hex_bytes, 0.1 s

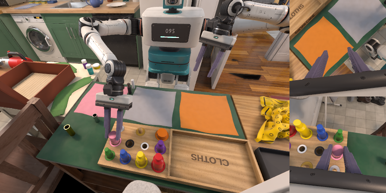R -148 473 267, -12 82 -56, -98 0 21, 34. L 260 375 537, -25 94 -23, -68 0 73, 62. Base. Camera 553, -3 70 71, 100 5 0

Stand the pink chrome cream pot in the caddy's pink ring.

7F17FA817800800800CD880080080080080080083F800800800
